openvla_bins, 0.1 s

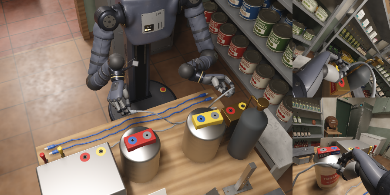R -79 58 1348, 41 83 37, -37 52 -77, 9, tips 15 34 124, 26 58 125, 6 57 125, -10 43 55, -22 42 50. L 373 -20 1403, 49 78 -39, -87 39 -31, 11, tips 16 -33 124, 25 -60 125, 9 -60 125, -11 -43 56, -22 -42 51. Base. Camera 2165, 1 -60 -80

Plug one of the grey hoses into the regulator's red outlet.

128 128 128 128 128 128 0 128 128 128 128 128 128 128 128 128 128 128 128 128 128 128 130 138 125 119 132 125 0 128 128 128 128 128 128 128 128 128 128 128 128 128 128 128 128 128 128
